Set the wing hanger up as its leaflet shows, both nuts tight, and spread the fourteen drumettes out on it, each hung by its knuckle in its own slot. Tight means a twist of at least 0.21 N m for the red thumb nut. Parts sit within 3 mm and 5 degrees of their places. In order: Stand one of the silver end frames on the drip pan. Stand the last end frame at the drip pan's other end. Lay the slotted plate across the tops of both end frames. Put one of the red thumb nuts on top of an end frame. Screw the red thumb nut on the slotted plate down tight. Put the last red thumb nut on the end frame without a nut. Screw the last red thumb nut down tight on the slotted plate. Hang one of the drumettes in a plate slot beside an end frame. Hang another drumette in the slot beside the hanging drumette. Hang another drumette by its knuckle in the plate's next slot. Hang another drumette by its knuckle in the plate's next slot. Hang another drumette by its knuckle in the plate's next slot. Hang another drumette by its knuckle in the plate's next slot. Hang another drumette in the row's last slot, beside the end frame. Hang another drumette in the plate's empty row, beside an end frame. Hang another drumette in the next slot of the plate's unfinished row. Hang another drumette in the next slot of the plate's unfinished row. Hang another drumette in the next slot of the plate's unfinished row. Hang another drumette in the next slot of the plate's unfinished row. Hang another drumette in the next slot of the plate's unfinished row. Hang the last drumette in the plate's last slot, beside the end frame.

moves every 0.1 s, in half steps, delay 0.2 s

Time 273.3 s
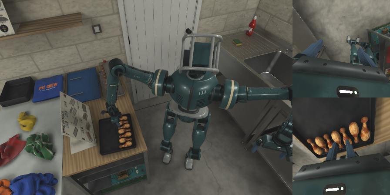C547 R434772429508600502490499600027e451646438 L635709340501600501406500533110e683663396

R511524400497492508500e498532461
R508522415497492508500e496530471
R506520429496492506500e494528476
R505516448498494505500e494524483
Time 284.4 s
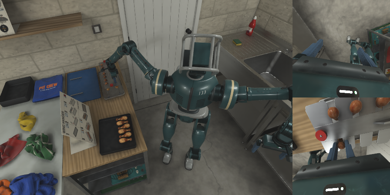C547 R415758543500600500469500595023e463654511 L635709340501600501406500533110e683663396

R496502500
R495502498
hold
R496502500500500500508
hold
R497502499
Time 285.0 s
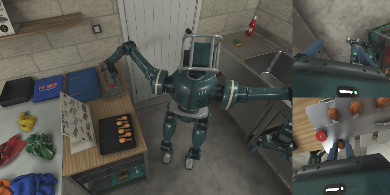C547 R415758543500600500469500595024e462655511 L635709340501600501406500533110e683663396

hold
hold
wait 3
R504482503
R512466501
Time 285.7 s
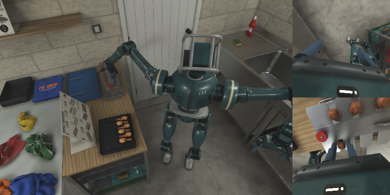C547 R414758543500600500469500595031e462655511 L635709340501600501406500533110e683663396

R520462478
R525470449
R527484417500502500500
R529498395
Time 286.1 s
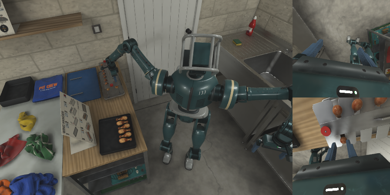C547 R418751538500600500469500595031e466647508 L635709340501600501406500533110e683663396

R534504382500502500500
R535506376500504500500
R534508374
R534510373497502499500
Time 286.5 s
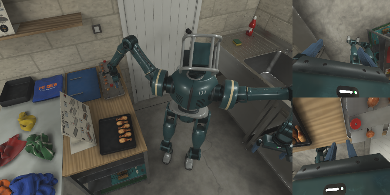C547 R425751514500600501471499596031e467636495 L635709340501600501406500533110e683663396

R535512372497502499500
R536514373500504500500
R534516374500504500500
R534518374e487496444
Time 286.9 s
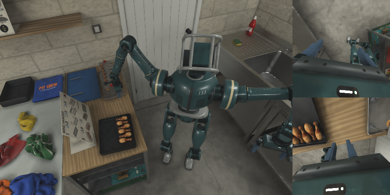C547 R433754487500600501473499596031e465631480 L635709340501600501406500533110e683663396

R533520375497502499500e483502450
R534524377498504501500e480508438
R533528380e478516426
R529530382498504501500e478522422
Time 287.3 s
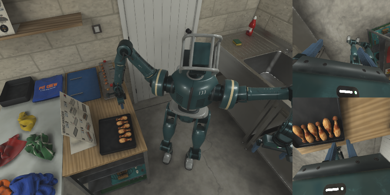C547 R440758460500600501475499597031e461631465 L635709340501600501406500533110e683663396

R527534387498504501500e476528422
R526538392498504501500e476536427
R523544396498506501500e477542429
R520548400e480550430
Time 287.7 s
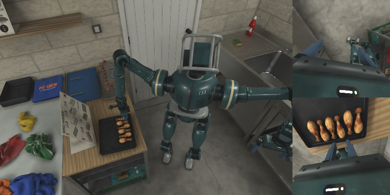C547 R447766436500600501477499597031e456637447 L635709340501600501406500533110e683663396

R518548412498504501500e481550436
R513546428498504501500e484548447
R508540446498504501500e488542459
R505530461e492532471
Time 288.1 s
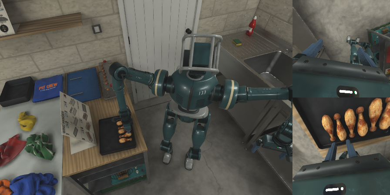C547 R453776418500600501480499598031e453647433 L635709340501600501406500533110e683663396

R503518476498502501500e495518482
Re498508492
hold
hold
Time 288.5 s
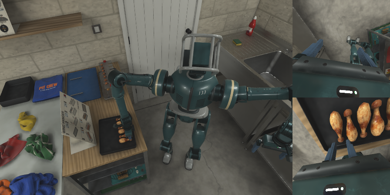C547 R454781412500600500482500598031e451652428 L635709340501600501406500533110e683663396

hold
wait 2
R499516498e497512490
R500534496e494530479
R500540496e488538481
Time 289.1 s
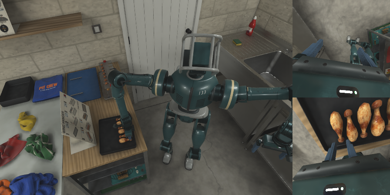C547 R453781412500600500482500598031e451653428 L635709340501600501406500533110e683663396

R500536496e480536497
R500528500e479532506
R499520498498500501500e481524512
R499510498e488512508
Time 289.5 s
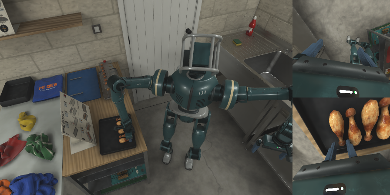C547 R454789411500600500482500598031e447661426 L635709340501600501406500533110e683663396

Re496504505
hold
hold
hold
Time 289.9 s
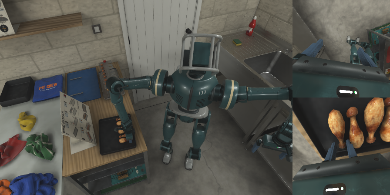C547 R454791411500600500482500598031e446663427 L635709340501600501406500533110e683663396

R498500501500500500497
R500500500500500500496
R500500500
R500500500500500500497
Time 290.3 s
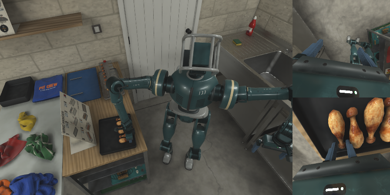C547 R453791411500600500482500598027e446662427 L635709340501600501406500533110e683663396

hold
R500500500500500500497
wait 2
R500500500500500500496
R500500500500500500509
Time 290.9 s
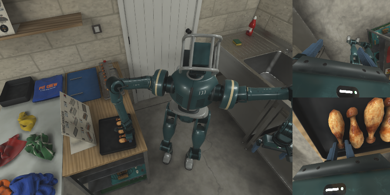C547 R453791411500600500482500598023e446663427 L635709340501600501406500533110e683663396

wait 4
R498484501e498486514
R496464500e491476540
R490446498e483470572
R484434499e477472600
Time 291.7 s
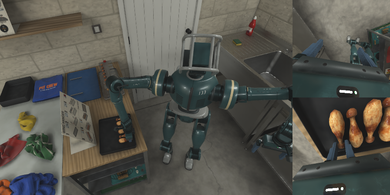C547 R453787411500600500482500598023e445660431 L635709340501600501406500533110e683663396

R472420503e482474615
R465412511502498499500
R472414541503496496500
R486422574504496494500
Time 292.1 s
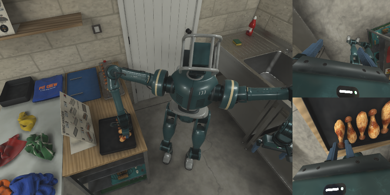C547 R447771412500600499481501598023e442653454 L635709340501600501406500533110e683663396

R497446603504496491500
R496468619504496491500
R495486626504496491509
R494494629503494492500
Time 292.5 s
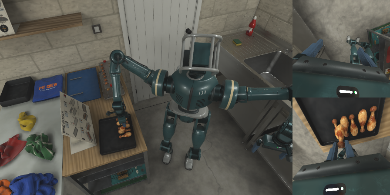C547 R446759431506600501478500597024e449645478 L635709340501600501406500533110e683663396

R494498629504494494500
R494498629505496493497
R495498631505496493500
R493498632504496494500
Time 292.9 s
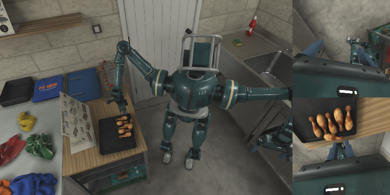C547 R445758458512599503474501597021e460641494 L635709340500600501406500533110e683663396

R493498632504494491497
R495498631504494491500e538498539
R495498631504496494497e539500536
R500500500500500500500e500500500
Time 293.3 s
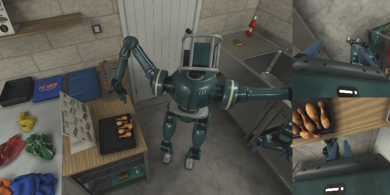C547 R444758485518598505470501595017e470641505 L635709340501600501406500533110e683663396

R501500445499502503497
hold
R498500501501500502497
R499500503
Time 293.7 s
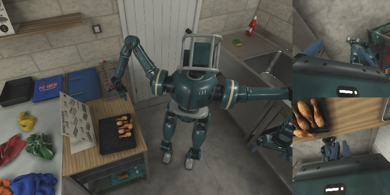C547 R444758485519598504470501595011e470641506 L635709339501600501406500533110e683663396

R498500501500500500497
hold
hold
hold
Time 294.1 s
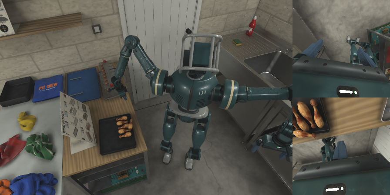C547 R444758485518598504470502595000e470641506 L635709340501600501406500533110e683663396

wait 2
R505506484502488499531
R512516467503472496500
R517524451503458496500
R519530441504448495500
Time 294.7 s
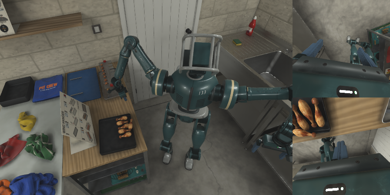C547 R445759482519598507461501592008e467642503 L635709340501600501406500533110e683663396

R523534430506434495500
R524538425506424495500e428546452
R521536426507422496500e432558459
R517532433505426497500
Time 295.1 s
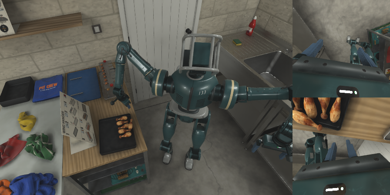C547 R450766467517597519423500564031e453648493 L635709340501600501406500533110e683663396

R514526444506436499500
R511520456504448500500
R507514470504460500500
R505510479502472499500
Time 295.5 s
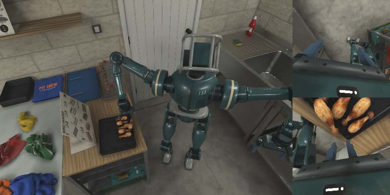C547 R453772455506595529402500520031e442662487 L635709340501600501406500533110e683663396

R503506487502486499500
hold
hold
hold
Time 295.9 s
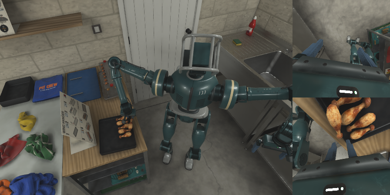C547 R454774452502595532400500507031e439667485 L635709340501600501406500533110e683663396

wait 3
R501512502494500501500
R503522501489500501500
R504530500487502502500
R504536498487502502500
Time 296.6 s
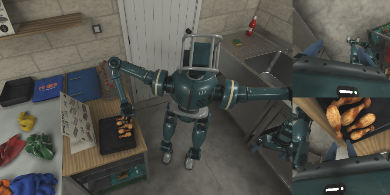C547 R454775452502596529400500508031e439667486 L635709340501600501406500533110e683663396

R504536498491500500500
R502530499
R500522500
R500516500
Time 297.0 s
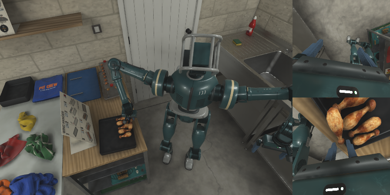C547 R455782452502598522400500508031e438671485 L635709340501600501406500533110e683663396

R500508500498500501500
hold
hold
hold
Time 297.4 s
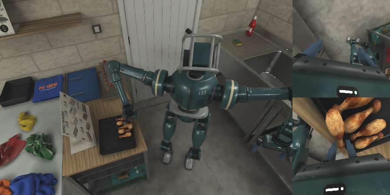C547 R455785452502598521400500508031e437673485 L635709340501600501406500533110e683663396

hold
hold
hold
R497500499
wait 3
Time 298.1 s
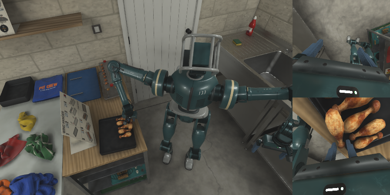C547 R455785452501598521400500508031e437673485 L635709340501600501406500533110e683663396

R500500500500500500497
R500500500500500500509
hold
R500500500500500500497
hold
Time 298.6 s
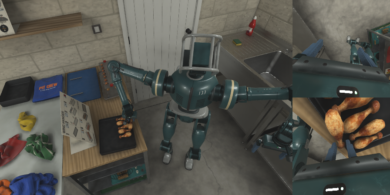C547 R455785452501598521400500508030e437673485 L635709340501600501406500533110e683663396

R500500500500500500497
hold
R500500500500500500497
hold
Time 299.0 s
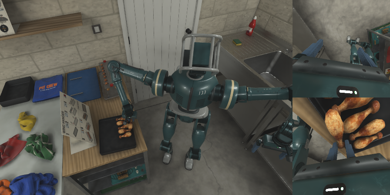C547 R455785452501598521400500508023e437673485 L635709340501600501406500533110e683663396

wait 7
R501482497
R500464496
R499444489500500500496
R501430484500502500509
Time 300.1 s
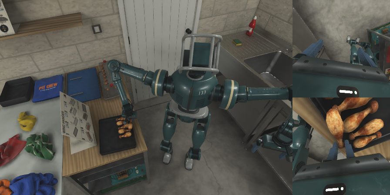C547 R455781451501598521400500508023e438670485 L635709340501600501406500533110e683663396

R497416481501506497500
R492412493503510496500
R484428540504524495500
R479452591504536495500
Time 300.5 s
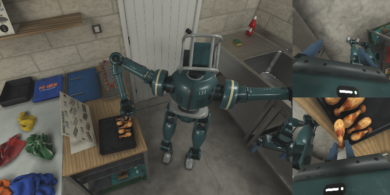C547 R454764448503598522401500512023e445656488 L635709340501600501406500533110e683663396

R475474618506542495500
R474488625506542495500
R474494625507542496500
R474496625507542496500
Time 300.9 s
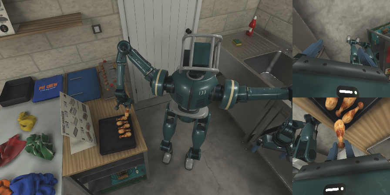C547 R449757471513596523408503540023e460643497 L635709340501600501406500533110e683663396

R474496624509542495500e529502535
R474498624508542494500
R475498623508540494500
R475498623507540496500
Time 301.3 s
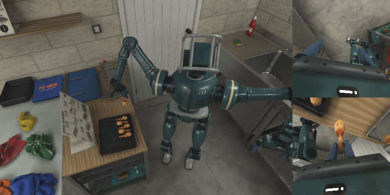C547 R443757497524595521426503567023e468642505 L635709340500600501406500533110e683663396

R475498623507542496500
R475498623508540494500
R473498622508540494500e490546532
R474498619507536496500
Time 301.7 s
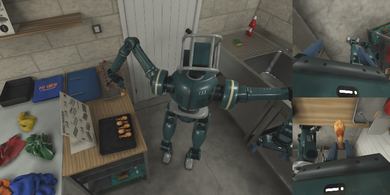C547 R438756524534593517450502586023e468648511 L635709340500600501406500533110e683663396

R476498611505526497500
R476498602504514498500
R471498584
R468498566
